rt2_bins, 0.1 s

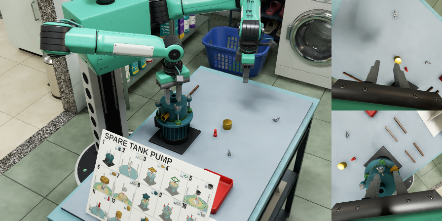R 581 -21 254, -1 -1 -100, -16 -99 1, 32. L 599 319 224, 0 0 -100, 75 -66 0, 33. Base. Camera 1564 -675 1123, -67 42 -61, 56 83 -4

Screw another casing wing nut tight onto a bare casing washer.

0 124 110 131 128 128 128 182 138 138 115 128 127 131 179 128 128 128
